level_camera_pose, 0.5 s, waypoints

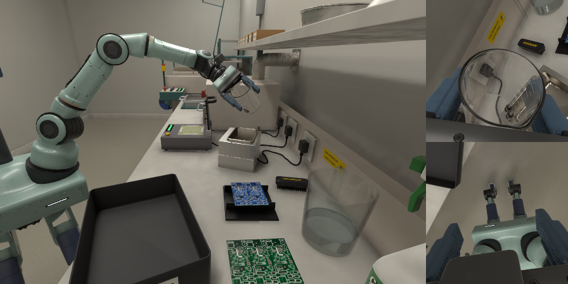R -388 25 322, 0 100 0, -71 0 -71, 94. L 118 140 716, 69 50 -53, -69 66 -28, 74. Camera 375, 0 39 92, 100 0 0
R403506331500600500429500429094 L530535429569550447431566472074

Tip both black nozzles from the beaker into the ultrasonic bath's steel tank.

L546547435573549452439578487064
